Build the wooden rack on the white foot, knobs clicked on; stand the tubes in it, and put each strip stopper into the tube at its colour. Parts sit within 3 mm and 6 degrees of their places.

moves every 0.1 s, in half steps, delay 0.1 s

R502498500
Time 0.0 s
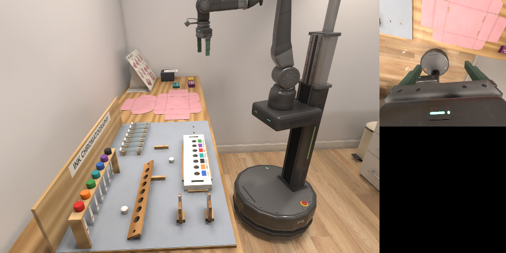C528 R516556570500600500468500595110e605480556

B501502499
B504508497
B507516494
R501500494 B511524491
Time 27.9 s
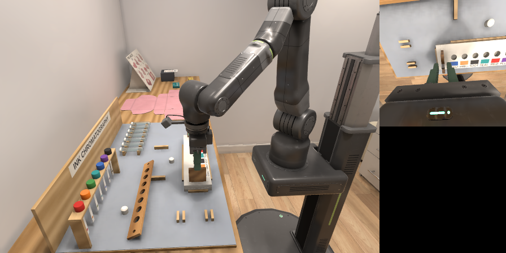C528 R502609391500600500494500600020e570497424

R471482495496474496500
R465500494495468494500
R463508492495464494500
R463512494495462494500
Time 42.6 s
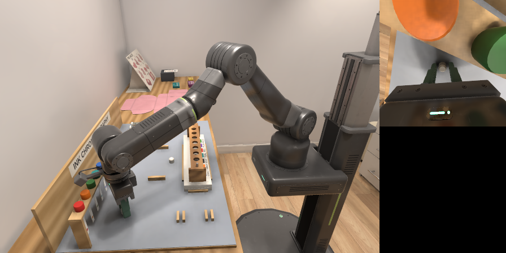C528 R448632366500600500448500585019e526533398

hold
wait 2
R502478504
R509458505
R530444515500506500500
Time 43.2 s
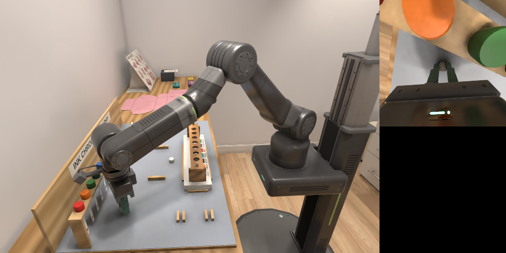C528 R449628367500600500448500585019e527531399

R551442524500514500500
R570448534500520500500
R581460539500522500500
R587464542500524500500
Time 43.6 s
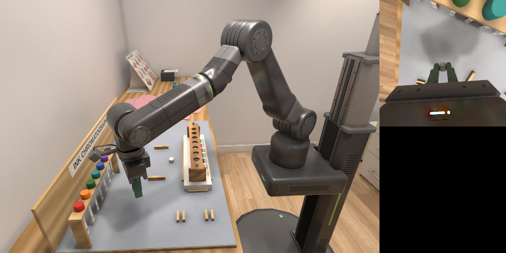C528 R463617373499600500460500592019e539517406

R587466542500524500500
R587468542500524498500
R587468542500524498500
R587466542500524500500
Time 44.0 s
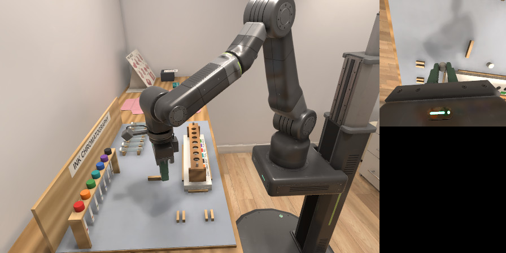C528 R482610382499600500478500597019e555504415

R587468542500524500500
R579476537500522498500
R566484533502518498500
R543498521502512500500
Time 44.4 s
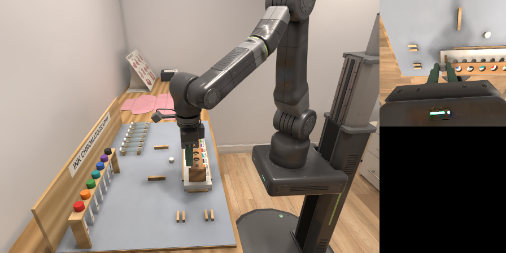C528 R499605390499600500494500600019e570497424

R521510512500506500500
R508512503
R502504502
hold
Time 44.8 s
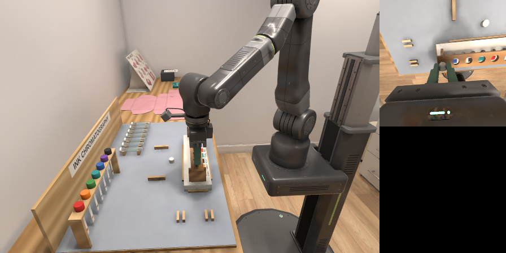C528 R502607392500600500497500600019e571496425

hold
hold
hold
R500500500
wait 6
R502502502
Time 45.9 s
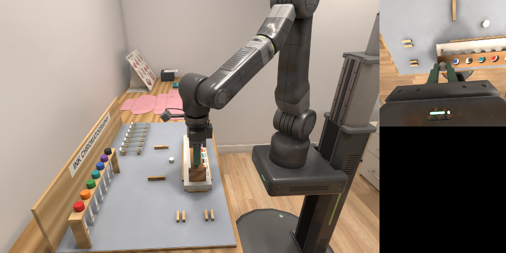C528 R502607392500600500497500600019e571496425

R504504502
R502506502
R502508502
R500512502
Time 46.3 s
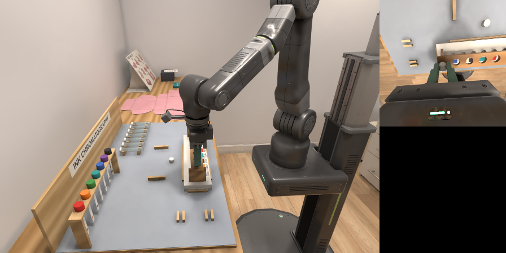C528 R502609392500600500497500600019e571497424

R500514500
hold
R502502502
hold
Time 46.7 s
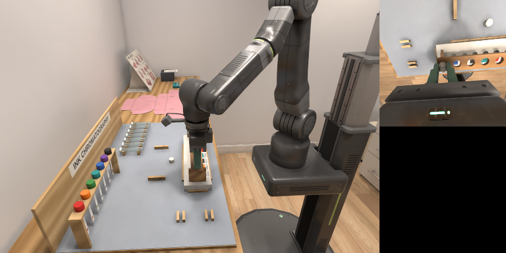C528 R502611391500600500497500600019e570497423

hold
R502506502
R502512502
R502518502
R502522502
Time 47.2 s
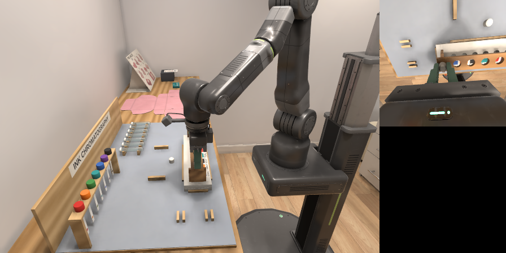C528 R502611392499600500497500600019e570497423

R500522500
hold
R502512502
R502504502
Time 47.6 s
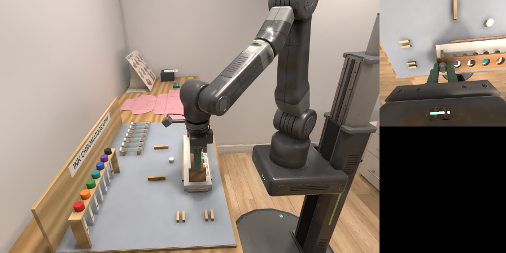C528 R502611391499600500497500600019e569497423

R502496502
R502490502
hold
hold
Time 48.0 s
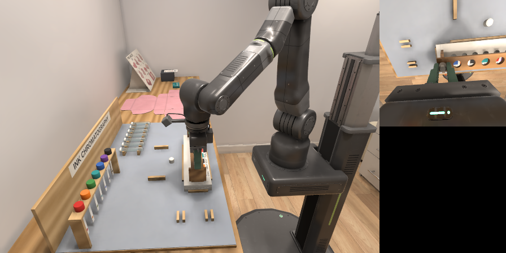C528 R502610392499600500497500600019e570497424

R500498502
hold
hold
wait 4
R502502502
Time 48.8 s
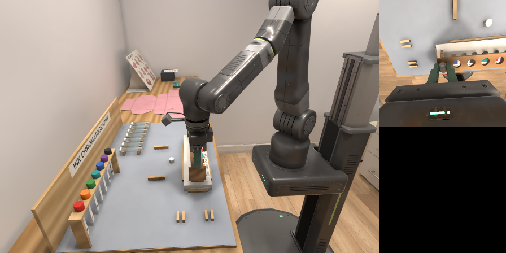C528 R502610392500600500497500600019e570497424

R502506502500500500510
R502506502
hold
hold
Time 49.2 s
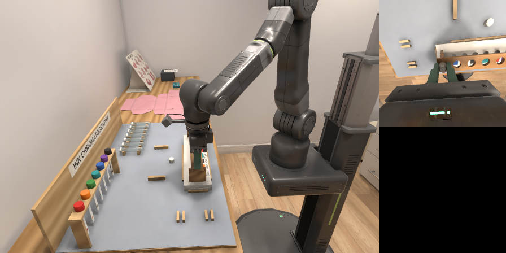C528 R502611392499600500497500600019e570497423

hold
hold
R500496500
R500478500
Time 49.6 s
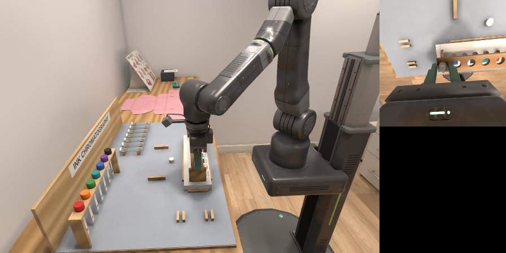C528 R502611392500600500497500600029e570497423

R498462504500500500505
R492460515
R481472530
R468494550
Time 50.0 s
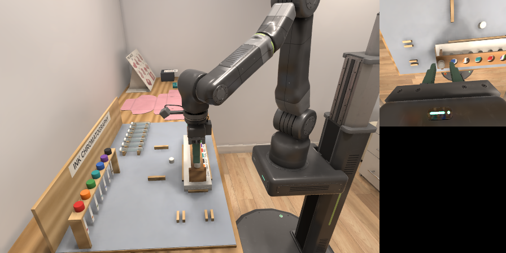C528 R500604395500600500497500600034e572496426

R455516568
R448532576
R447540579
R446542577
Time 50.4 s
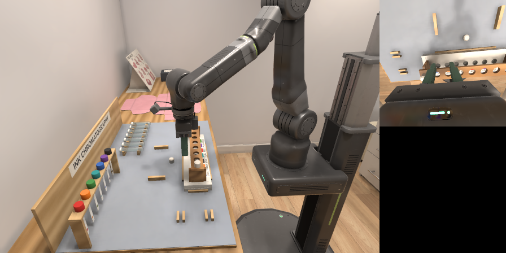C528 R489610411500600500497500600034e563498428

R450544576
R455548568
R464552554
R478548535
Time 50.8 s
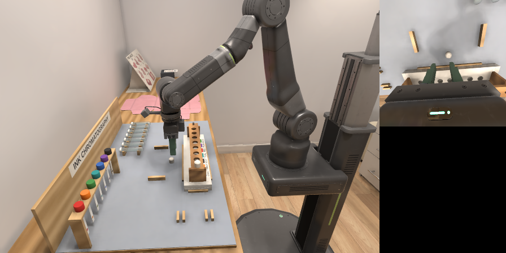C528 R479621425500600500497500600034e550503430

R492538517
R500520504
hold
R502498500
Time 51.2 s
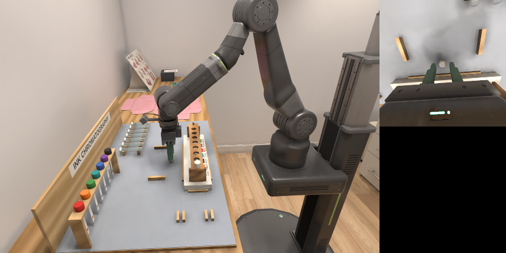C528 R478626427500600500497500600034e546505430

hold
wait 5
R502514502
R502526502
R502528500
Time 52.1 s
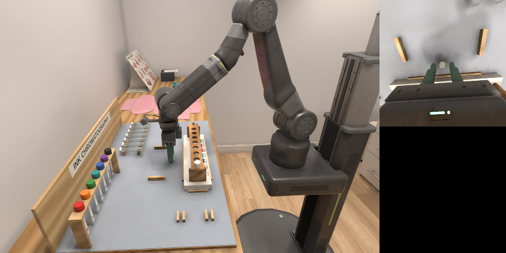C528 R478629427500600500497500600034e544506430

R502524500
R504514502
hold
hold
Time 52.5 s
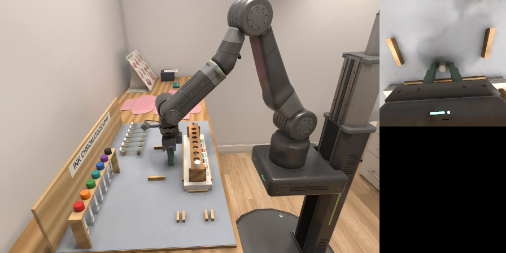C528 R478633427500600500497500600034e542507429

R500498500500500500466
hold
hold
hold
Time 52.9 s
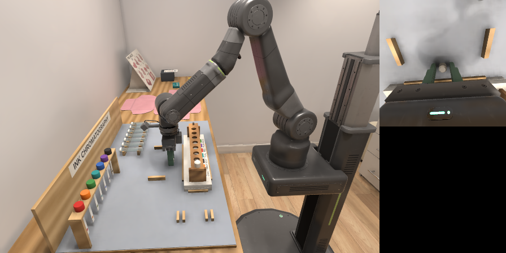C528 R478633427500600500497500600034e542508429

hold
hold
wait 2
R504478502
R505456506
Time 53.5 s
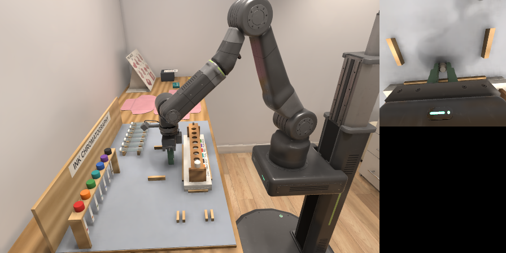C528 R478632427500600500497500600019e544507429

R512436519
R522428536
R532430555
R540438568
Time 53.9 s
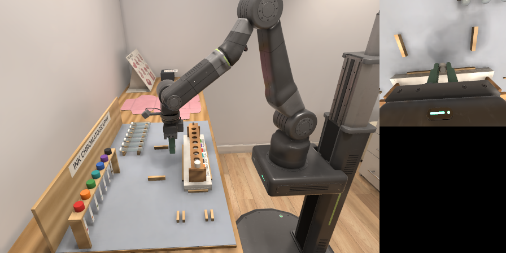C528 R481618433499600500497500600018e555500435

R545448575
R547456579
R547462579
R547466577
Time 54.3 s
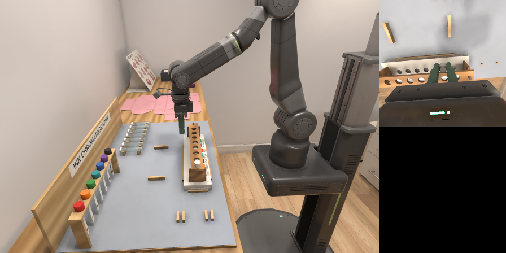C528 R491607450499600500497500600018e568495442

R540480568
R532496555
R520512534
R510522515
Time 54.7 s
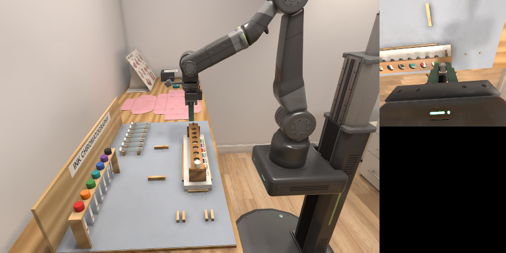C528 R499604463500600500497500600018e574494445

R504518504
hold
hold
hold
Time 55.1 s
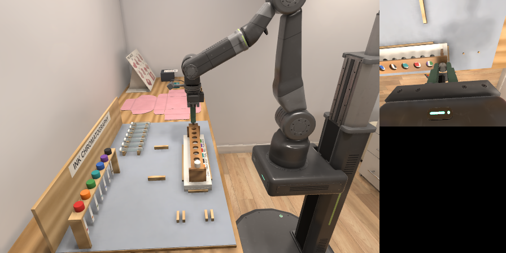C528 R500607464500600500497500600018e572494445

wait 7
R500502500
R500504500
R500508500
R502510500
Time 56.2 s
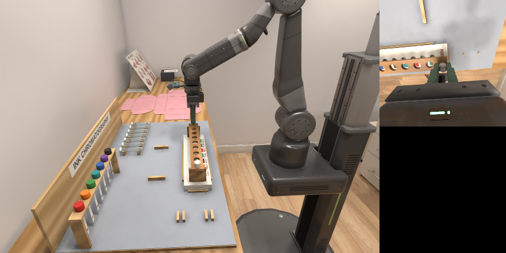C528 R499608465500600500497500600018e571494446

R502512500
R502514500
hold
hold
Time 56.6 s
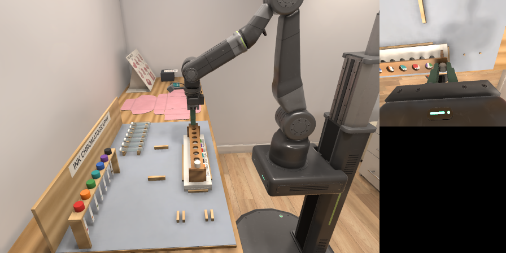C528 R500611465500600500497500600018e570495446

hold
R500506500
R500514500
R502518498
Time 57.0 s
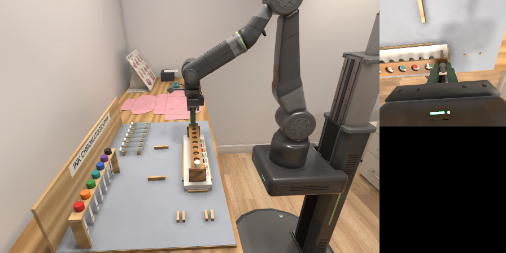C528 R499611465500600500497500600018e569495446

R502522498
R500522500
hold
R502512500
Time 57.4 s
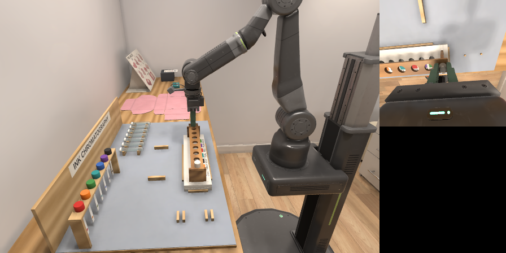C528 R499612464499600500497500600019e569495446

R502504500
R502496500
R502490500
R502490500
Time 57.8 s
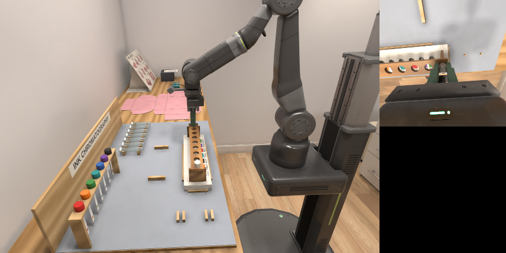C528 R499611464500600500497500600018e570495446

hold
hold
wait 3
R502504500
R502508500500500500511
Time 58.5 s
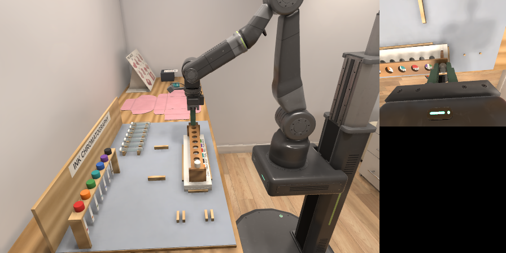C528 R499611464500600500497500600018e570495446

hold
hold
hold
hold
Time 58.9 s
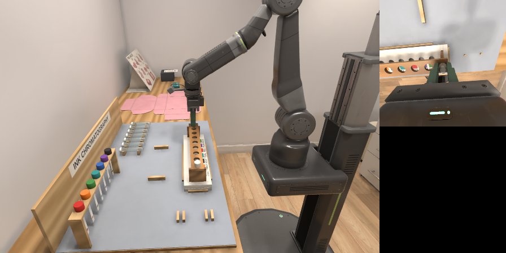C528 R500611465500600500497500600029e570495446

hold
R500496500
R500482500
R498468498
R487468493
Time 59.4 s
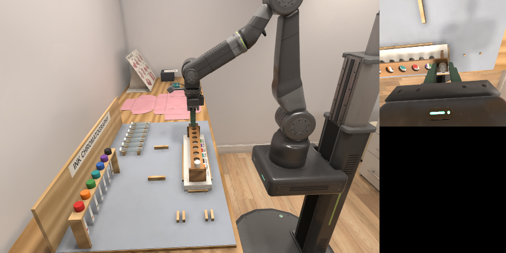C528 R499609465500600500497500600029e572494445

R469476490
R442492483
R419506477
R408512474
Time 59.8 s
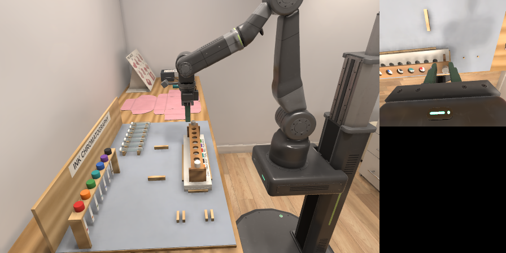C528 R489605462500600500497500600029e563497445

R406514473
R406514473
R406514473
R406514471
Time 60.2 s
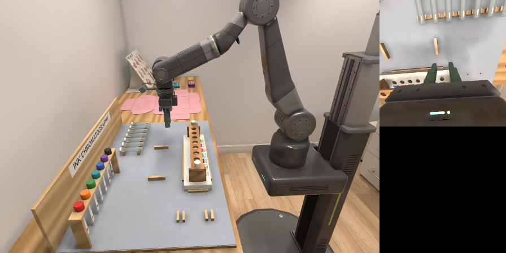C528 R468608456500600501497499600029e545505442

R406514473
R408512472
R408512472
R408514472
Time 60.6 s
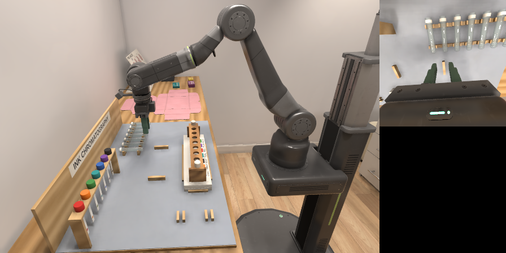C528 R447611449500600501497499600029e528516439

R410518474
R421526477
R433532482
R460534488
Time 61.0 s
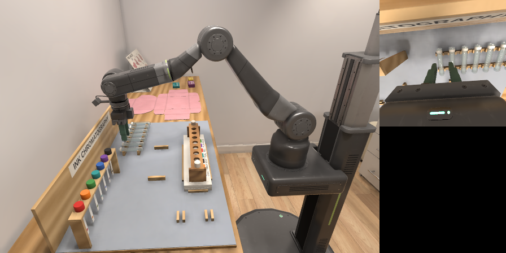C528 R427617444500600501497499600029e514531436

R483532494
R498518498
hold
hold
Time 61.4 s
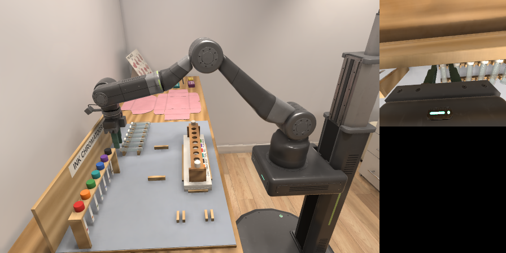C528 R423622443500600500497500600029e511534435

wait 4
R502498502
hold
hold
hold
R502514500
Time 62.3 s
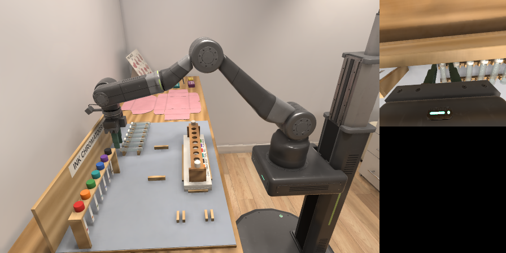C528 R423622443500600500497500600029e511534436

R502532500
R502534500
R502526500
R502514500
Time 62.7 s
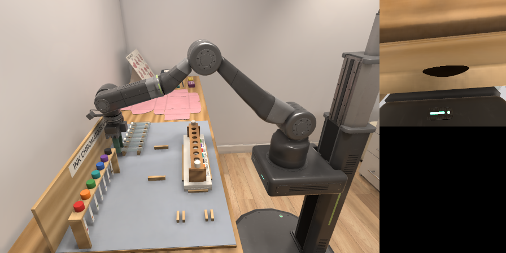C528 R423629443500600500497500600029e510536435

hold
hold
R502498502500500500471
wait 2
R502498500
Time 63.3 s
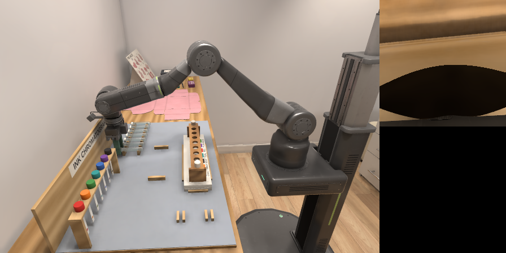C528 R423630443500600500497500600020e510537435

hold
hold
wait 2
R504476500
R508452497496500502500
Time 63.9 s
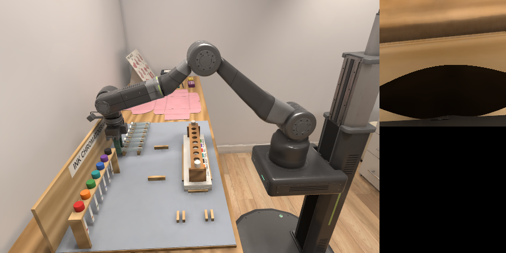C528 R424628443500600500497500600018e510536435

R519438488491500511500
R534436480486498518500
R543442473483498524500
R547454468481498530500
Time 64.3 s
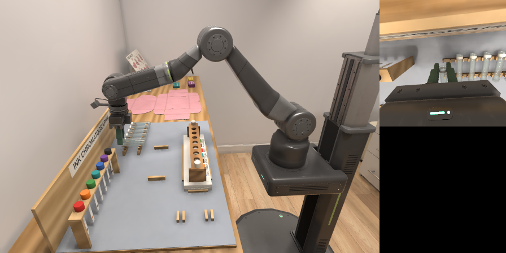C528 R430615439487599491495509600018e523521437

R549462468482496532500
R549464470484496532500
R549466470486496534500
R549466468488496536500
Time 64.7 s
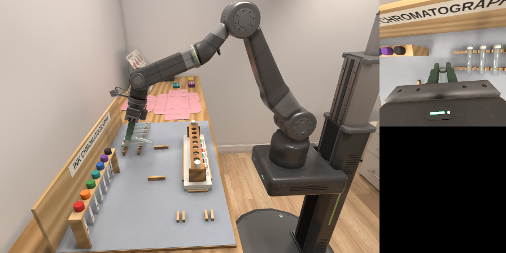C528 R440607432463590478489519598018e542507438

R549466470492498535500
R549466470494498535500
R551466470496500537500
R553466472496500537500
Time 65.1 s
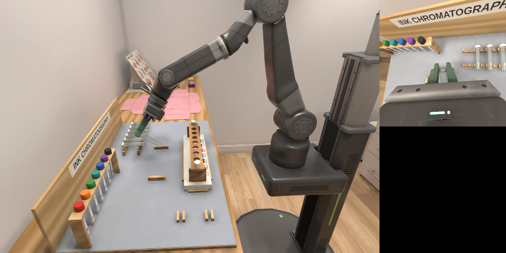C528 R451600425439575474482519596018e560498438

R553466472498502536500
R555468471502504536500
R557468469502504538500
R559466469502504538500
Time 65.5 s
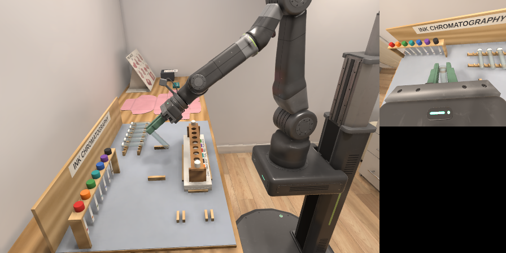C528 R463593418420555476480513597018e575494438

R563466469502508536500
R565466468504510536500
R569468466504510536500
R573468465504510534500
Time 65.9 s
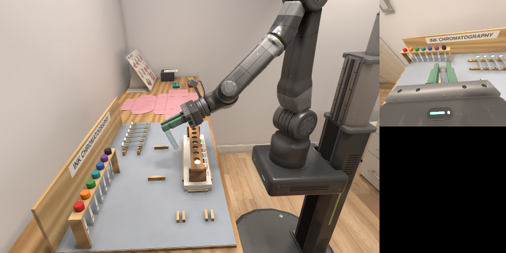C528 R478586411407532483484505599018e586492438

R576468465502512534500
R578472465502514534500
R571486468501512530500
R559502473501510526500
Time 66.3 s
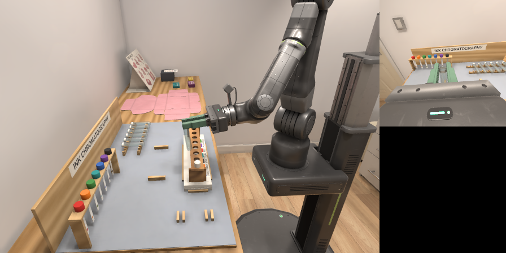C528 R495581404401508493493500600018e588492434

R536518482500506518500
R515528490499502508500
R504520498
hold
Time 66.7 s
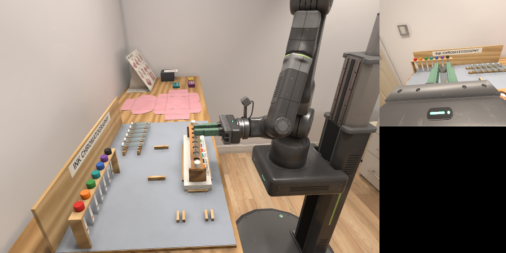C528 R500585401400500496496500600018e581495421

hold
hold
R498500500
hold
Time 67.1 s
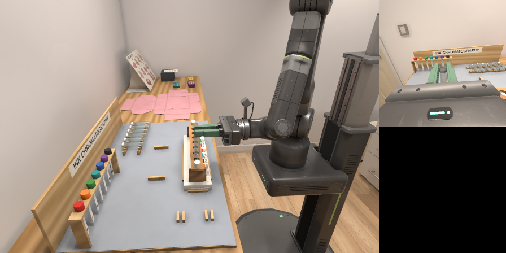C528 R500585401400500496496500600018e581495421

hold
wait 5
R498502502
hold
hold
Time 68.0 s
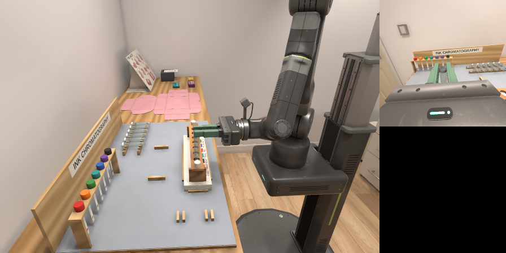C528 R500586401400500496496500600018e580495420

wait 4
R500508502
R500516500502500502500
R500522500
R500530500
